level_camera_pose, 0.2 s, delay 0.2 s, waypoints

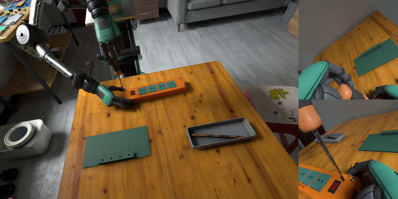R -161 532 477, 76 55 34, 40 1 -92, 68, tips 15 7 124, 24 92 125, 6 90 125, -10 43 56, -22 42 51. L -168 319 468, 3 100 0, -31 1 95, 24, tips 16 -27 124, 23 -65 125, 6 -67 126, -10 -43 56, -21 -38 54. Base. Camera 1237, -8 77 64, 99 10 0
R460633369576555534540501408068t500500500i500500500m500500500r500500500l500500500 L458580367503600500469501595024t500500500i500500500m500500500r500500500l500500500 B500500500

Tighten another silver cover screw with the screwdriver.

R460633369576555534540502409054t501529496i499484500m500485498r500499500l501499501 L458580371504600504406502535009t501473491i499511496m500515494r501501500l501500500
